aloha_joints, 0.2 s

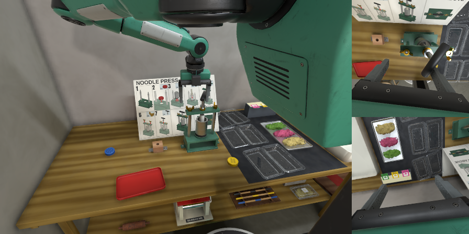R joints 76 49 -79 103 81 -92 53, 583 -258 1126, 0 0 -100, 0 100 0, 110. L joints 89 39 -114 121 74 -69 -103, 451 144 1031, 2 -1 -100, -15 -99 1, 96. Torso joints 831. Base. Camera -182 326 1346, 84 -14 -52, -17 -99 -2
[1.547, 0.684, -1.988, 2.114, 1.296, -1.202, -1.800, 0.87, 1.319, 0.858, -1.376, 1.799, 1.410, -1.609, 0.922, 1.00, 0.831, 0.000, 0.000, 0.000]

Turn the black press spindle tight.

[1.545, 0.754, -1.989, 2.106, 1.307, -1.197, -1.794, 0.87, 1.319, 0.857, -1.377, 1.796, 1.410, -1.609, 0.920, 1.00, 0.831, 0.000, 0.000, 0.000]
